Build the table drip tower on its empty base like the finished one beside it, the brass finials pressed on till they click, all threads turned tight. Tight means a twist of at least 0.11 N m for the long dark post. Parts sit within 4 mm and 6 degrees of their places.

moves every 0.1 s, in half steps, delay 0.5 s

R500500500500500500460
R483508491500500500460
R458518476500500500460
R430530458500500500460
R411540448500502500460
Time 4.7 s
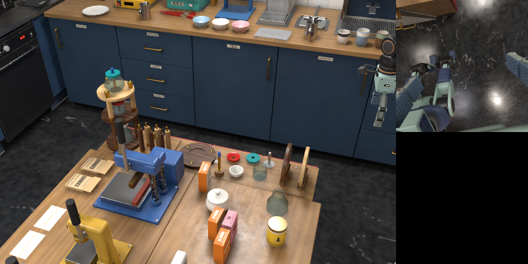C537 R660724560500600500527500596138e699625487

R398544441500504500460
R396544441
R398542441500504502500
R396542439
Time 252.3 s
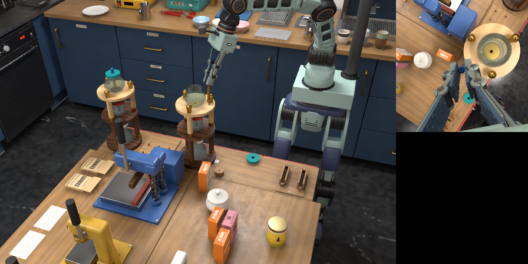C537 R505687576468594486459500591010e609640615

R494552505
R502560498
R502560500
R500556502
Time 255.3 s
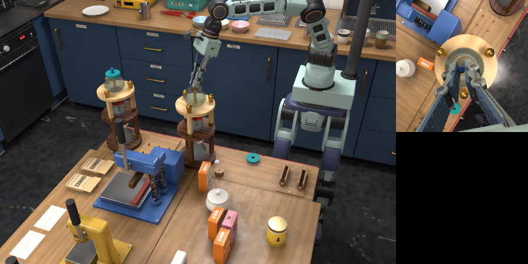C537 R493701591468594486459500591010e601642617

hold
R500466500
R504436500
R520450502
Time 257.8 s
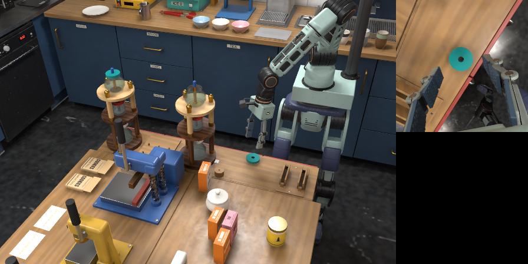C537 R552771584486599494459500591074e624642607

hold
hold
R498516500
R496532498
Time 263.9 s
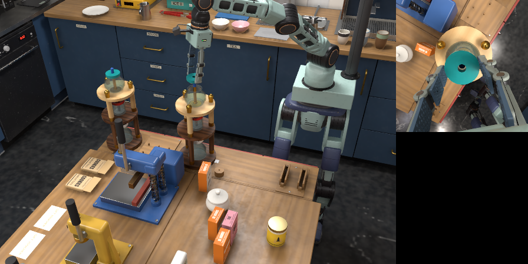C537 R492693590487599494459500591058e580654620

R500510500
R500510500e507502489
R500508500e507502489
R500510500e506500495
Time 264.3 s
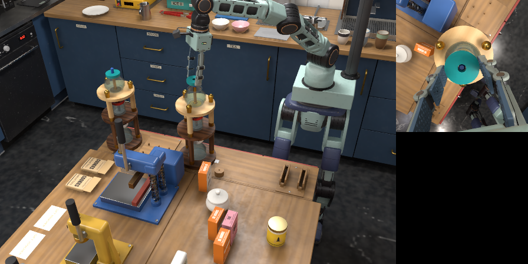C537 R492696590487599494459500591058e581654619

R500510500e506500497
R502510500
R502510500
R500510500
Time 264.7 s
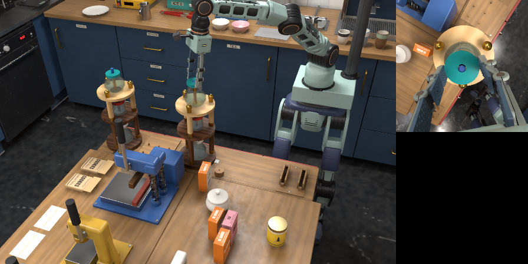C537 R492698590487599494459500591058e582654618

R500510502
R500510500
R500508500
R500508500
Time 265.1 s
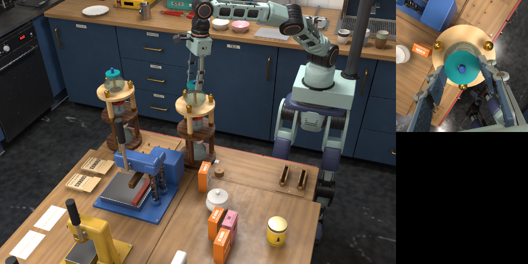C537 R493700590487599494459500591058e584654616

hold
R500500500
hold
hold
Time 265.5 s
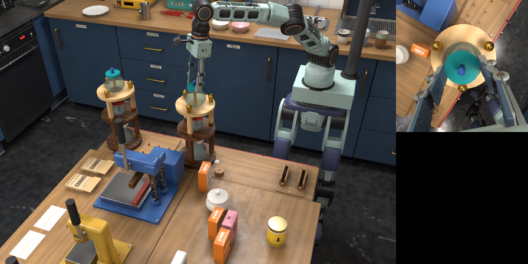C537 R492703590487599494459500591058e584653616

hold
hold
hold
R500500500500500500512
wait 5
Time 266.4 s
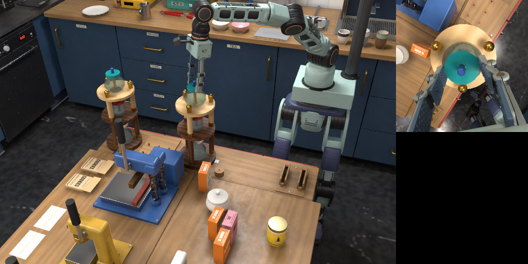C537 R492703590487599494459500591058e585653616

R502484500
R508468503
R530454515
R553448527500500500540
R578456539500500500540
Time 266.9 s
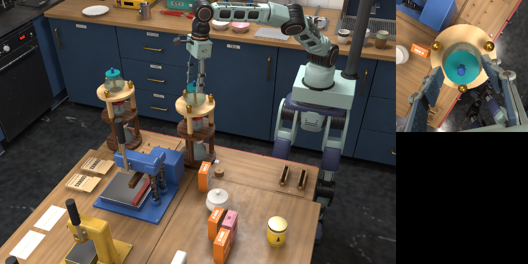C537 R492703590487599494459500591070e585653616

R591472548500500500540
R597486553502500500540
R597494551502500500540e601442553
R578508541502500498533e577458551
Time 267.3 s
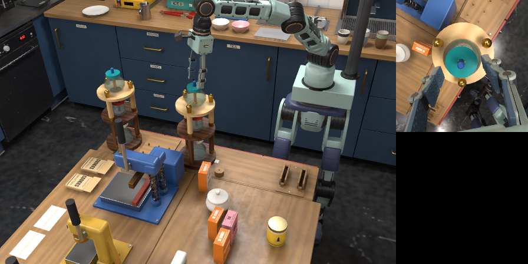C537 R495697592487599494459500591070e587651617

R555518529
R525516514
R506506503
hold
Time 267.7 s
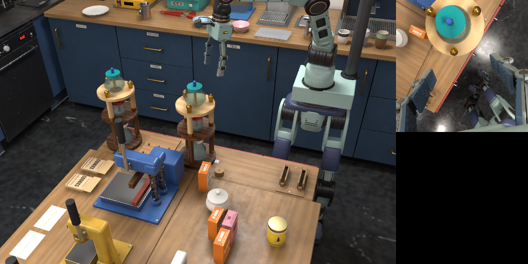C537 R514690602486599494459500591105e608635624

hold
hold
hold
hold
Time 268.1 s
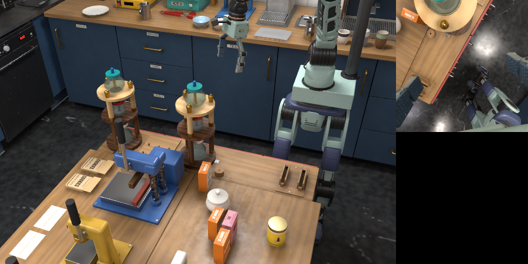C537 R526693608486599494459500591138e621628634

hold
hold
hold
hold
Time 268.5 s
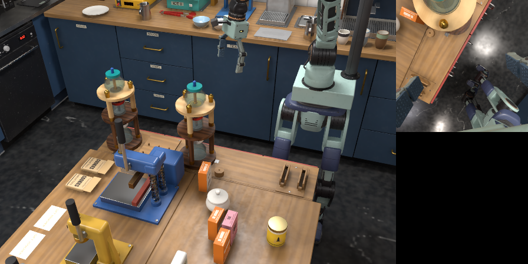C537 R526693608487599494459500591138e621628633

hold
hold
hold
hold
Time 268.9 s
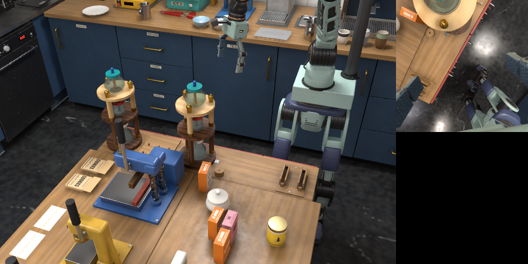C537 R526693608487599494459500591138e620628633

hold
hold
hold
hold
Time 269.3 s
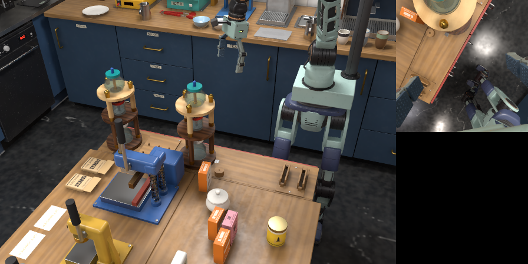C537 R526693608487599494459500591138e620628633

done
